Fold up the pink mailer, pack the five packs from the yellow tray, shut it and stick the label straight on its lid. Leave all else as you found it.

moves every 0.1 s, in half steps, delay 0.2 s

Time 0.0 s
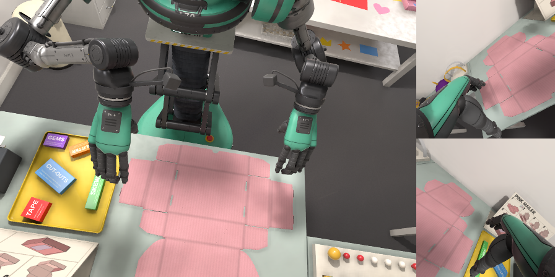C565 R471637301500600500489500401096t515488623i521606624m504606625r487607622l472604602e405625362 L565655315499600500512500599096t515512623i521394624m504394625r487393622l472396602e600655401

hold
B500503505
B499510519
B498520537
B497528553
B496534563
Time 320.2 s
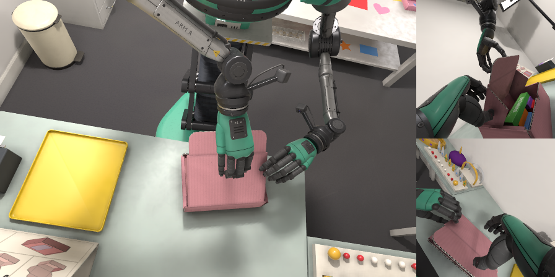C565 R532639306497600507525507403070t515504625i521589625m504589626r488590621l472591609e454550350 L556662304430559460544580541030t515476624i521431625m504430625r488430621l472428609e613650412

R510530522e498536484
R503520514e494526489 Li500499500
R502508506 Li500497500
hold
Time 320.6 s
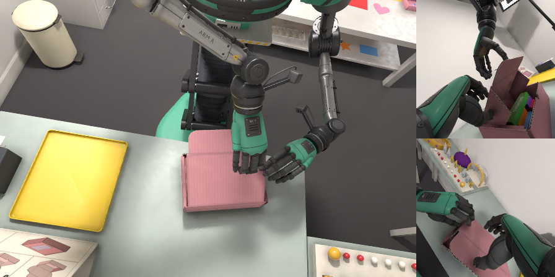C565 R539645310497600507525507403070t514504625i521589625m504589626r488590621l472591609e460554346 L556662304430559460544580541029t515476624i521434625m504430625r488430621l472428609e613650412

Rt502500499
L504498500t500504500i500496500m500496500r500496500l500496500
R500506504 L520494503502500499500t500509500i500490500m500491500r500491500l500491500
R498510507 L541490506504500499500t500514500i500486500m500486500r500486500l500486500
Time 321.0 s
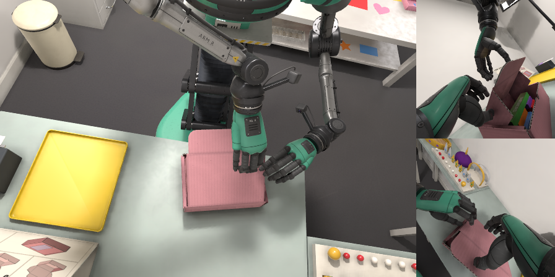C565 R539646311498600507525507403070t514504624i521589625m504589626r488590621l472591609e460555346 L556662304430559460544580541030t515476624i521431625m504430625r488430621l472428609e613650412

R499514509 L552488508508498499500t500517500i500483500m500484500r500484500l501487500
R499514509t500499501 L552488506515498499500t500518500i500483500m500483500r500483500l501487498e541478506
R500514511 L535494497519500495500t500518500i500484500m500482500r500483500l501488496e548476492
R500514511 L517498489523502493500t500517498i500484498m500483500r500486500l500489495e549474477
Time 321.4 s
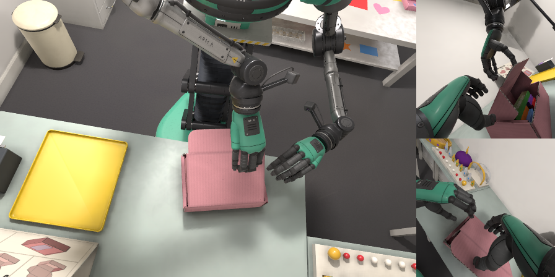C565 R539648312498600507525507403069t516505624i521589625m504589626r488590621l472591609e460556346 L563660305431561461544579543058t515489624i521417625m504416625r488416621l472414610e616649414

R499516509 L507500485529502491500l500492496e551470466
R499516509 L507500485534502489500t500506499i500494499r500493500l499492496e553464459
R498516511 L508500482536502488500m500498500e553462452
R500516511 L508502482536502488500
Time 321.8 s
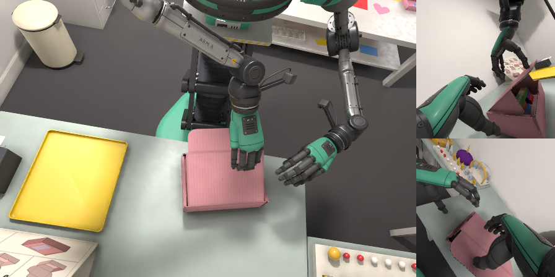C565 R539651314498600506525507403069t515505625i521589625m504589626r488590621l472591609e460557345 L568660304433569472548569555096t515510623i521396624m504395625r487397622l473402606e627643410

R499516509 L508502482536502488500
R498516507t500498500e495524493 L508502482536502487500
R498516507t500498500e491528493 L508502482536502487500
R498516507e489526493 L508502482536502488500
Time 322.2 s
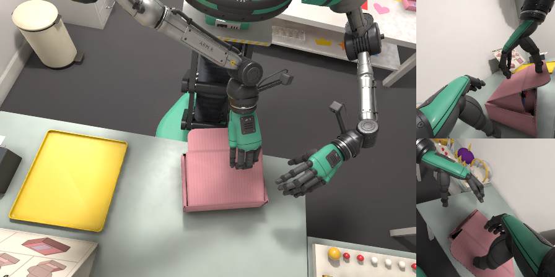C565 R539654316498600507525507403069t515505625i521589625m504589626r488590621l472591609e461559344 L570661301439579493554548569096t515512623i521394624m504394625r487393622l472396602e636636399

R498516507 L508504482536502488500
R498516507 L508502482534502489500
R498518507 L507502485532502488500
R498518507t499499499 L504504481527504488500
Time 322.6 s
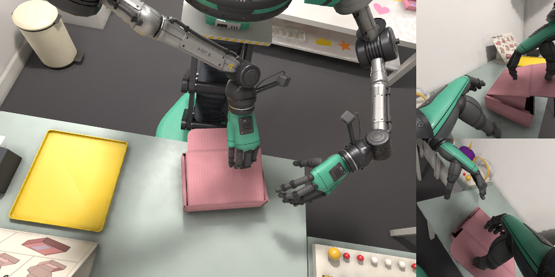C565 R539657317498600507525507403070t516504625i521589625m504589626r488590621l472591609e459564343 L572662298446583515558524577096t515512623i521394624m504394625r487393622l472395602e638630388

R500516506497500499500 L490510474516510485500
R498518507 L475516467504518483500
R498518505497500499500 L463518465494522483500
R498518505496500500500t500499500 L459518464487524483500
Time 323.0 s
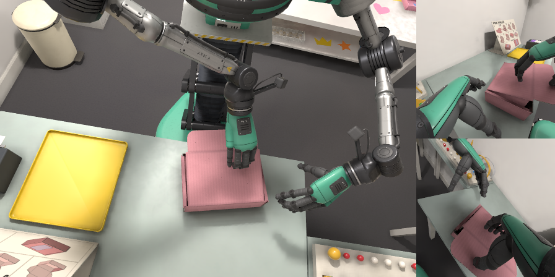C565 R538661318498600506525506403070t515504624i521589625m504589626r488590621l472591609e460566342 L573663294454583532562504578096t515512623i521394624m504394625r487393622l472395602e635628376

R500516504 L459520464483526483500
R500516506496500500500e499522496 L459522464481526484500
R500518504495500498500t500500501e492530497 L455526472484520487500
R500518504495500498500e490532497 L451530482488514490500
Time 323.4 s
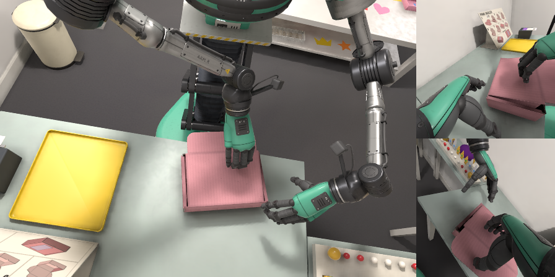C565 R538664319498600504525504403070t515504624i521589625m504589626r488590621l472591609e460569342 L565668287470590533575501566096t515512623i521394624m504394625r487393622l472395602e625628364

R500514504e495524498 L453530494493508494500
R499510503496500500500 L462526501
L479514501
L494504500
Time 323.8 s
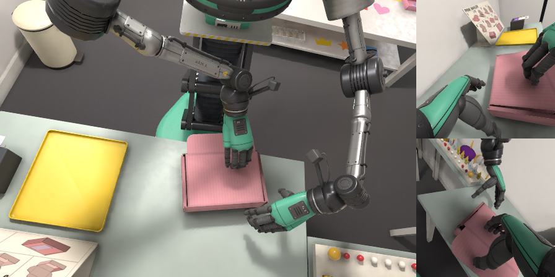C565 R538668320499600501525501403070t515504625i521589625m504589626r488590621l472591609e459574341 L556674283481594529582500557096t515512623i521394624m504394625r487393622l472395602e617628358

hold
hold
L500498511
Rt500500499 L499498520
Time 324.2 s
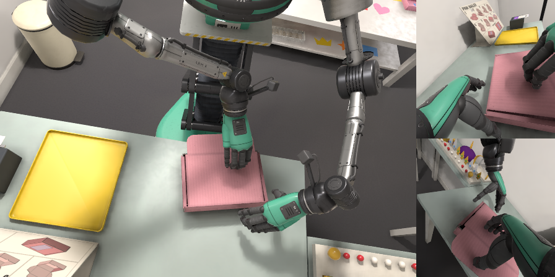C565 R538668320499600500525500403070t515504625i521589625m504589626r488590621l472591609e459575341 L554676283481594528582500557096t515512623i521394624m504394625r487393622l472395602e616630358

R501500502 L498500524
L498500522
R499502503496500500500 L499500513
R499506503490500497500
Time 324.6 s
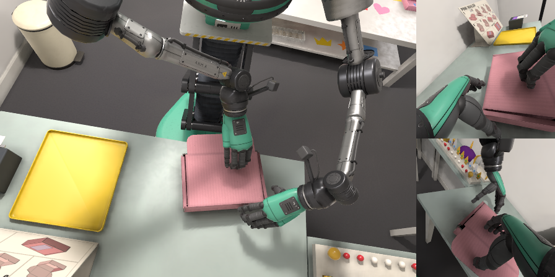C565 R538669320499600500525500403070t515504624i521589625m504589626r488590621l472591609e459575341 L554676286481594528582500557096t515512623i521394624m504394625r487393622l472395602e618630360

R498508505488500496500
R498508505488500496500 L499498503500500500500
R498508505489500498500t500500501
R500508504489500498500
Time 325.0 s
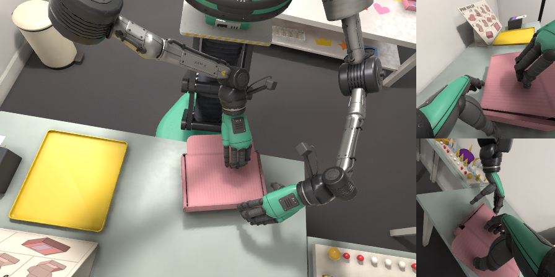C565 R538669321501600495525495403070t515504624i521589625m504589626r488590621l472591609e459577341 L553676288481594528582500557096t515512623i521393624m504394625r487393622l472395602e619631361

R500508504488500496500 L500500500
R500506504486500497500 Li501501501
R497506503486500497500
R499508503488500496500e498524501
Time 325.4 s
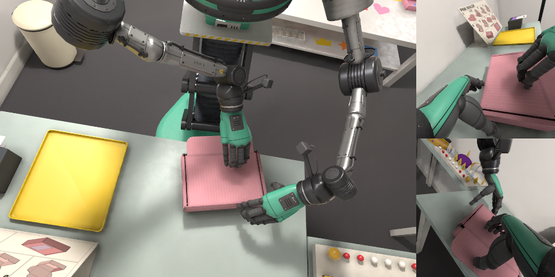C565 R538671321503599487525486404070t515504625i521589625m504589626r488590621l472591609e459580341 L553676288481594528582500557096t515512623i521394624m504394625r487393622l472395602e619631362

R498508501488500496500e494530502 Li501501500
R498508501486500497500t499502500e494532502 Li501500500
R498510501486500497500e496528501
R498510501486500497500 Li501497499
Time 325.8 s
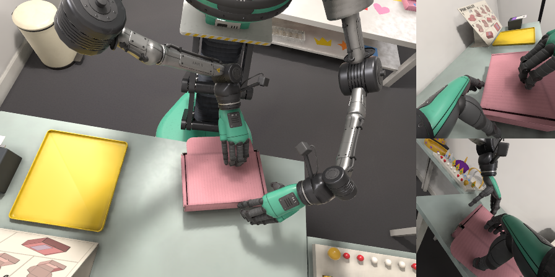C565 R538671322506597478525478406072t515502625i521589625m504589626r488590621l472591609e458584341 L553676288481594528582500557096t515512623i521396625m504394625r487393622l472395602e619631362

R497510499486500497500t500505500
R497512497486500497500 Li500497499
R496510495486500497500t500506500 Li499498499
R498510494486500497500t500506500e497530503
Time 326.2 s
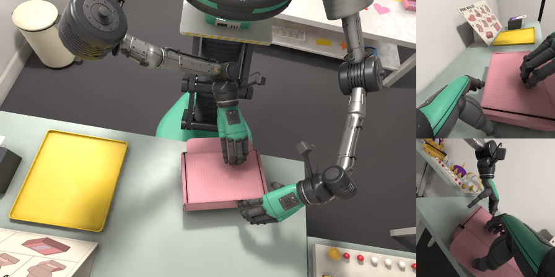C565 R538672322508595470524469408073t515501624i521589625m504589626r488590621l472591609e458588341 L553676288481594528582500557096t515512623i522396625m504394625r487393622l472395602e619631362

R498510494486500497500t499506500e493536505
R496510495486500497500t500506500e494536507 Li500498499
R498508494484500497500e494532507 Li501497499
R498508494484500497500e497534508 Li501496499
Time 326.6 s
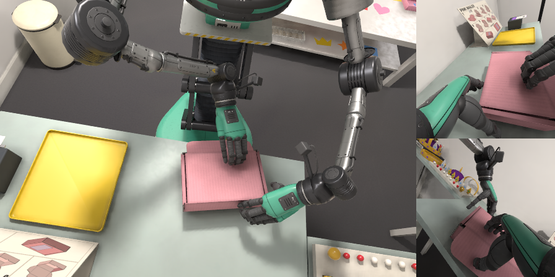C565 R538673322510592463524461411071t515503624i521589625m504589626r488590621l472591609e458593341 L553676288481594528582500557096t515512623i520396625m504394625r487393622l472395602e619631361

R498508494484500497500t500505501e495534508
R497510493486500497500e495532508
R497510493486500497500e495530508
R497508493488500496500e495528508 Li502500500
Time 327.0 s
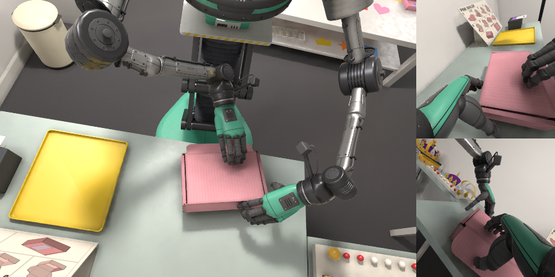C565 R538674321512588454523453415069t515505624i521589625m504589626r488590621l472591609e457599343 L553676288481594528582500557096t515512623i520393624m504394625r487393622l472395602e619631362

R498504494497500499500e488518509 Li502501500
R498500494507500502500t500501500e486508508 Li502502501
R499496496512500504500
R499494498515500505500 Li501503501
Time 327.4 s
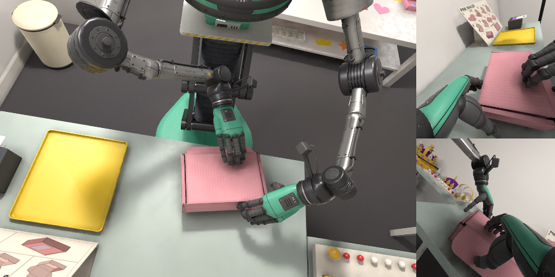C565 R538674321513585450522448418067t515507625i521589625m504589626r488590621l472591609e455603344 L553676288481594528582500557096t515512623i521392623m504394625r487393622l472395602e619631361

R501494497515500505500t499501500
R499494498517500504500t499501500 Li501503501
R500490500517500504500
R502486499519500506500 Li501503501
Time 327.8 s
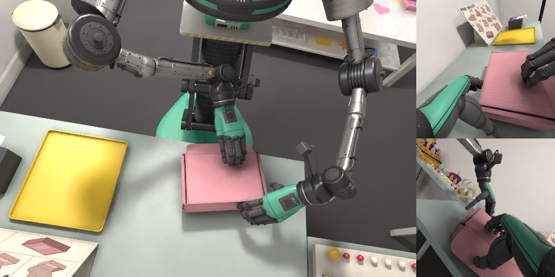C565 R538674321511591459524457413069t516505624i521589625m504589626r488590621l472591609e452602345 L553676288481594528582500557096t515512623i521393623m504394625r487393622l472395602e619631361

R502486499519500506500t499501500
R501486497519500506500t499500500 Li502502501
R501486497519500506500e497474497
R501486497521500505500t500499500e499474496 Li501501500
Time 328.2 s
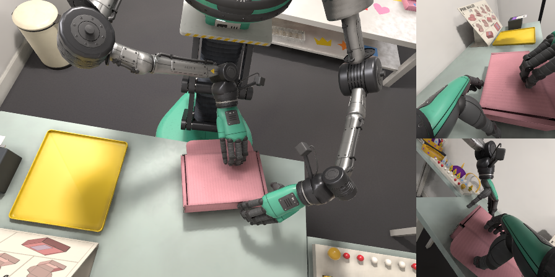C565 R538672321507596471525470408068t515506624i521589625m504589626r488590621l472591609e451598344 L553676288481594528582500557096t515512623i521395624m504394625r487393622l472395602e619631361

R502486499521500505500e499476496
R500488500519500506500t501499500e499480496 Li500500499
R501486497517500504500
R501490497514500503500 Li500501500
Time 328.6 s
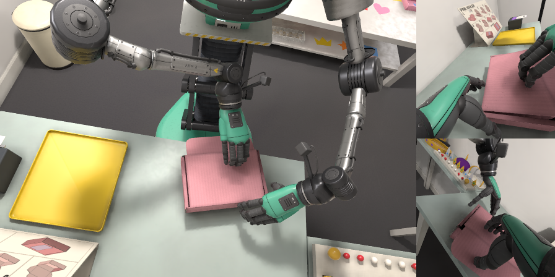C565 R538670322503599485525485404069t514505624i521589625m504589626r488590621l472591609e450593344 L553676288481594528582500557096t515512623i522396624m504394625r487393622l472395602e619631361

R502494499510500503500 Li500503501
Li499504502
Li499506502
Li499507502
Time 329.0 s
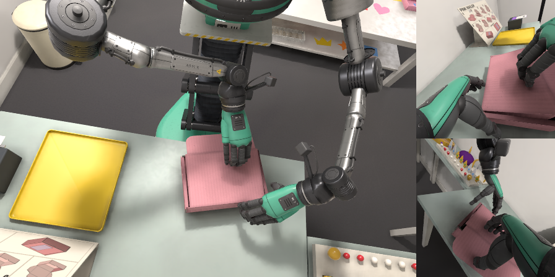C565 R538667322501600495526495403069t515505624i521589625m504589626r488590621l472591609e450591343 L553676288481594528582500557096t515512623i522397624m504394625r487393622l472395602e619631361

R498498501497500499500t500497500i500503500m499502500r500502500l500503499
R498492501490500497500t500491500i500508500m500508500r500508500l500508497 Li500505501
R501486502483502496500t500487500i500510501m500513500r500513500l500508496
R501480502476502494500t500486499i500513499m500514500r500514500l500508496
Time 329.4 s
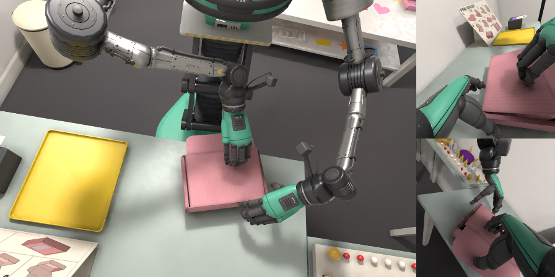C565 R538667322501600495526495403070t515504624i521590625m504590626r488591621l472591609e450591343 L553676288481594528582500557096t515512623i520402626m504394625r487393622l472395602e619631361

R501478502471502492500l500507496
R498476501467504493500e504502499 Li501502501
R499476503467504493500l499506497
R501476504469502492500 Li501501500
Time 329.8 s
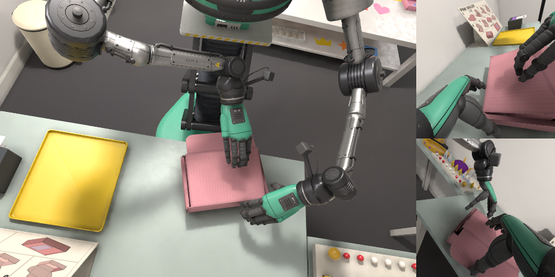C565 R538664321505598480524479405096t515489623i521604625m504605626r488606622l473598605e450592344 L553676288481594528582500557096t515512623i520404626m504394625r487393622l472395602e619631361

R500482506472502494500
R499490513472502494500 Li500499499
R498498522472500494500e520518497 Li500499500
R497502527476500494500 Li500500501
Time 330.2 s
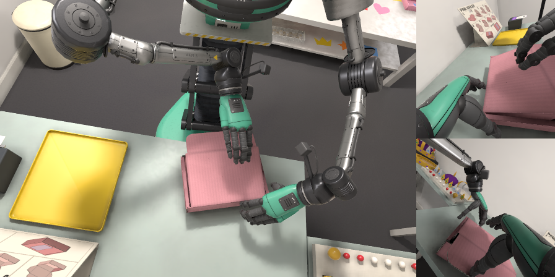C565 R538659321509591459521458412096t515488623i521605624m504606626r488607622l472604603e451593343 L553676288481594528582500557096t515512623i521404627m504394625r487393622l472395602e619631362

R498502524481500496500 Li500501501
R499502515489500498500 Li500501500
Li500499499
Li501497499
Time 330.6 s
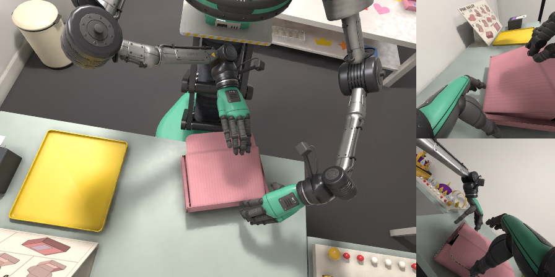C565 R538658325512582444518443420096t515488623i521605624m504606626r488607622l472604602e455597343 L553676288481594528582500557096t515512623i521403627m504394625r487393622l472395602e619631362

hold
R500504500 Li500494499
R498522501500496500500 Li500494498
R496542501500492500500
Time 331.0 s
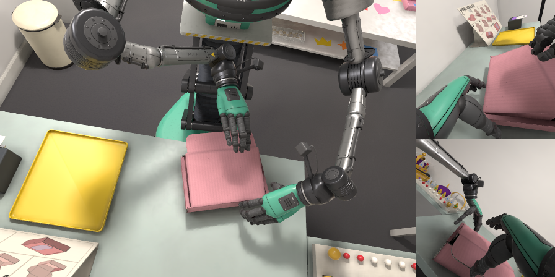C565 R538658326513581443518441421096t515488623i521605624m504606626r488607622l472604602e456598343 L553676288481594528582500557096t515512623i521401626m504394625r487393622l472395602e619631362

R496550495500492500500 Li500498499
R496544489500492500500e483528513
R499528481
R501514474
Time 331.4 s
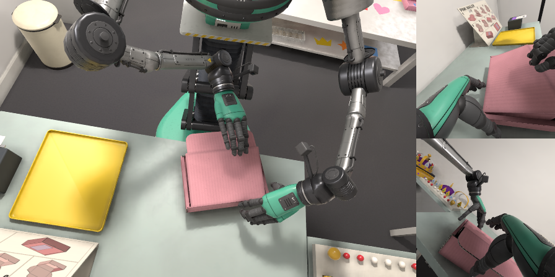C565 R537665325515581443521441422096t515487623i521605624m504606626r488607622l472604602e455600344 L553676288481594528582500557096t515512623i521399626m504394625r487393622l472395602e619631362

R505506468504500500500
R506502466507500502500
R506492470510500503500
R503484475512500504500
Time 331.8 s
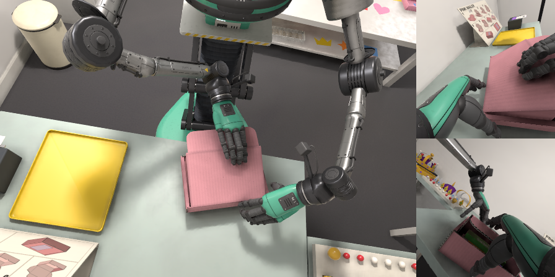C565 R538669320516582444523442422096t515487623i521605624m504606626r488607622l472604602e453603345 L553676288481594528582500557096t515512623i521398626m504394625r487393622l472395602e619631362

R502478476512500504500 Li501496499
R500480478510500503500e494470496 Li502496499
R501488487507500502500 Li503497499
hold
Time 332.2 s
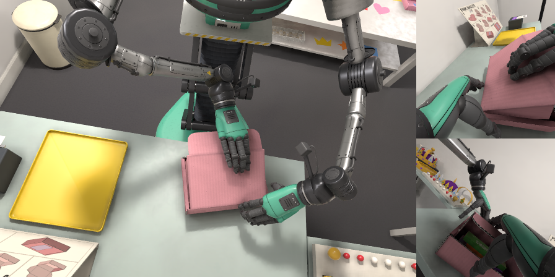C565 R539667315514586451525449418096t515487623i521605624m504606626r488607622l472604602e451599344 L554676288481594528582500557096t515512623i519395624m504394625r487393622l472395602e619631361

Li504502501
R499498498t500501501
R500498496 Li505503502
R501494485500502500500 Li505504502
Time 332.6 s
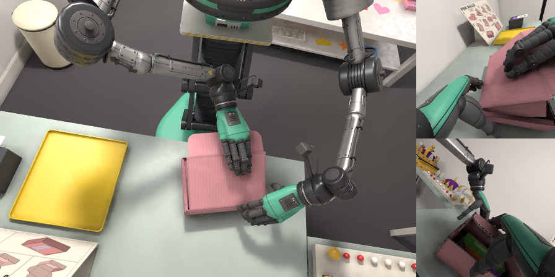C565 R539666314513587453525451416096t515487623i521605624m504606626r488607622l472604602e451596344 L554676288481594528582500558096t515512623i519391623m504394625r487393622l472395602e619631361

R502490471500504500500t500502501 Li505505502
R504486464500504500500
R505488462498504501500 Li503503501
R504494464495504498500t500499500e509496496
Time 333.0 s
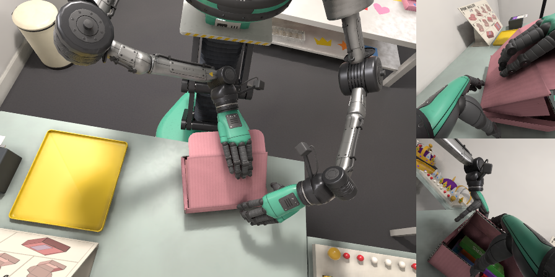C565 R539664311513587453524451416096t515489623i521605624m504606626r488607622l472604602e451596344 L553676288481594528582500558096t515512623i522393624m504394625r487393622l472395602e619631361

R503502469490502497500 Li503505502
R500508472490500495500
R501510474490500495500 Li505507503
R499512475488500496500 Li506508503
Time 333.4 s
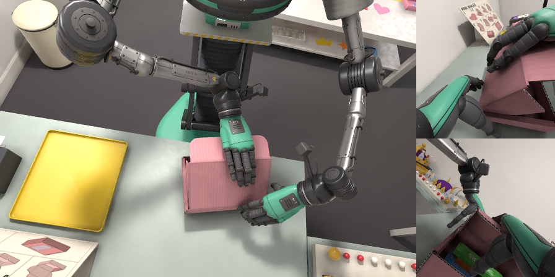C565 R540662305512584448522446419096t515488623i521606624m504606626r488607622l472604602e453595343 L554676287481594528581500558096t515512623i519391623m504394625r487393622l472395602e619631361

R499512475488500496500 Li506509504
R499512475490500495500 Li507510504
R499512475492500495500i500497501 Li507511504
R500514477492500495500 Li508512504
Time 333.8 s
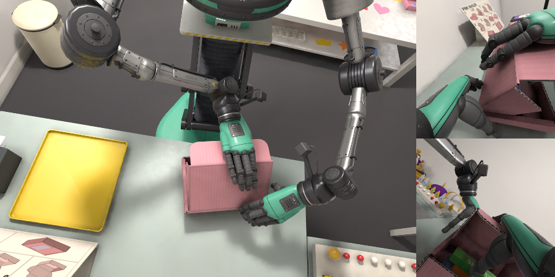C565 R541661301514578439520437425096t515488623i521608623m504606626r488607622l472604602e454597343 L554676287481594527581500559096t515512623i518390622m504394625r487393622l472395602e619630361

R499514479492500497500i500496502 Li508512504
R497516493504500499500e502500499 Li508514505
R496516506515500501500i500495502e493490498
R494516517522500502500e489488500 Li509515505
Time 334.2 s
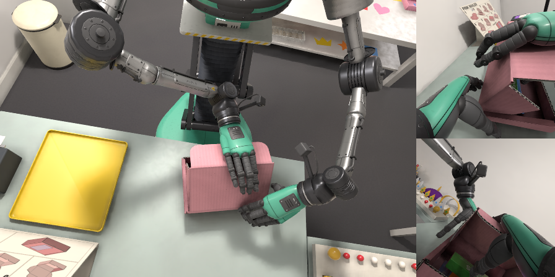C565 R541660298516573433519431430096t515487623i521608623m504606626r488607622l472604602e455599344 L554676287481594527581500559096t515512623i518390622m504394625r487393622l472395602e619630361

R494514524523500504500 Li509515505
R494510524525500503500i500493502
R495504526525500503500
R495494527524500502500i500495502
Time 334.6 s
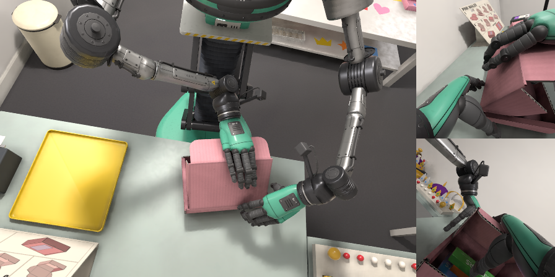C565 R540661304513581442521441422096t515487623i521608623m504606626r488607622l472604602e454597343 L553676287480594527581500559096t515512623i523395625m504394625r487393622l472395602e619631361

R495482532522500502500e487476500
R494478541516502503500e491478499 Li503505501
R494476547509502501500i500501500e494486500 Li501501500
R495468544507500502500i500503499e490486502 Li500497499
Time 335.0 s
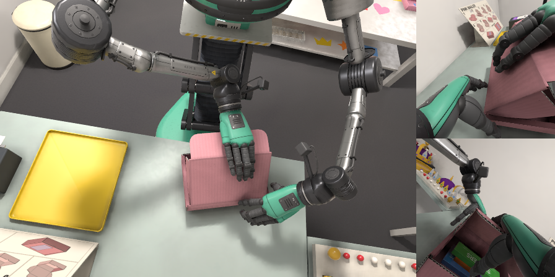C565 R539660310511589455523454414096t515488623i521602625m504606626r488607622l472604602e451593343 L553676288480594528582500558096t515512623i527404627m504394625r487393622l472395602e619631362

R496456536509500501500i500503499e488476502 Li496490497
R498436522511500502500i500503499e486462503 Li494488497
R500424511511500502500e484454504 Li495489497
R501430504510500503500e486458503
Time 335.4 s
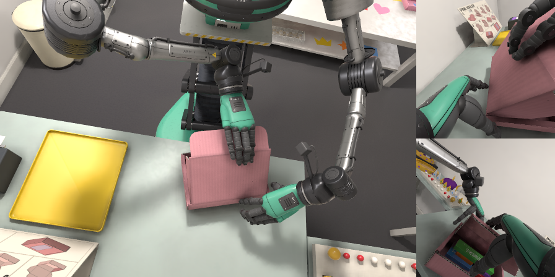C565 R538652319510591460523459412096t515488623i521604625m504606626r488607622l472604602e449590344 L553676288481594528582500557096t515512623i525404627m504394625r487393622l472395602e619631362

R501446502510500503500e491468504 Li499496499
R501470502
R500488500
hold
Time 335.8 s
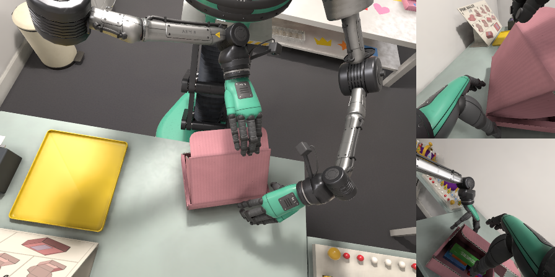C565 R538639320508594466523465409096t515488623i521606624m504606626r488607622l472604602e446581344 L553676288481594528582500557096t515512623i521395625m504394625r487393622l472395602e619631362

hold
R501508497507500502500 L503500507500496500500
R500518494517498504500 L505500513500494500500
R501524491522498507500 L508502516500494500500
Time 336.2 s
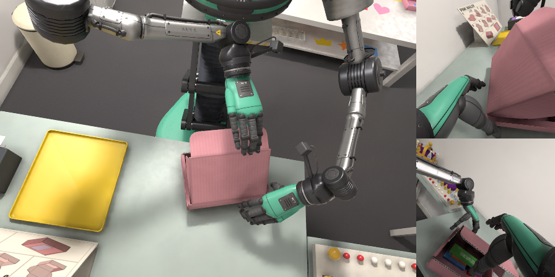C565 R538639320508594467523466409096t515488623i521606624m504606626r488607622l472604602e446581345 L553676288481594528582500557096t515512623i521396625m504394625r487393622l472395602e619631361

R501526491524498506500 L508500514500494500500
R503528490524496506500 L505500513500494500500
R502528489524496506500 L505502513500494500500
R502528489524498506500e509498496 L504500509
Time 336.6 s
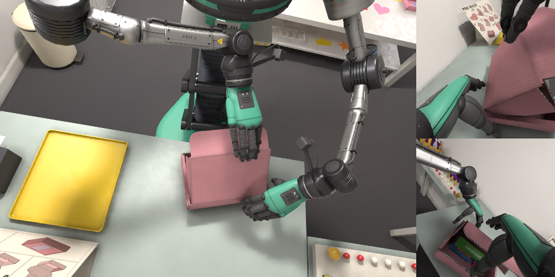C565 R538644318504598482526482405096t515488623i521606624m504606626r488607622l472604602e446582345 L555676291479594527579500561096t515512623i521396625m504394625r487393622l472395602e622631365

R501528491524498506500
R502526489519498506500
R503524486514498503500 Li500498499
R501520487
